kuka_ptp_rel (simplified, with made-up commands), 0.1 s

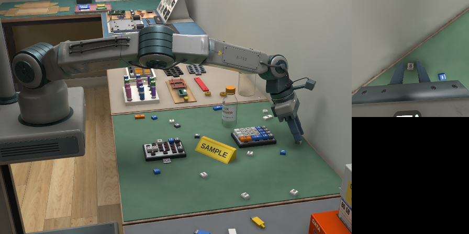R joints -148 -74 -128 55 -75 54 53, 807 -191 29, 36 -23 -91, -53 -85 0, 30. Torso joints 477. Base. Camera 249 -1245 652, 15 88 -44, 98 -18 -2

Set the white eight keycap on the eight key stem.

PTP_REL {A1 -0.05, A2 -0.61, A3 0.08, A4 -0.55, A5 -0.06, A6 -0.26, A7 -0.79}
